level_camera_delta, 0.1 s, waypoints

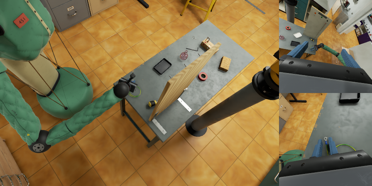R 23 999 517, 30 70 65, 91 0 -41, 21. L -42 308 795, 28 51 -81, -77 -38 -51, 110. Camera 1022, 7 92 40, 100 -7 0

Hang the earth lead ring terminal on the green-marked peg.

R500505500500499500500 L500500500500500500500
